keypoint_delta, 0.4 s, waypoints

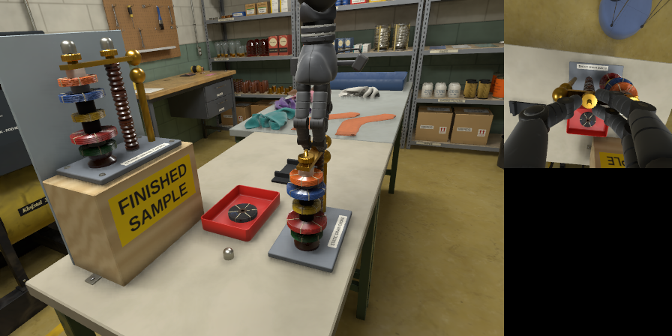R 114 208 588, 0 100 1, -43 1 -90, 19, tips 0 -22 177, 15 21 178, -15 18 178. Base. Camera 1306, -3 41 91, 100 8 0

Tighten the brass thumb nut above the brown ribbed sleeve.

R499480500507500512495500487t500492500i500508500m500510500 B500500500
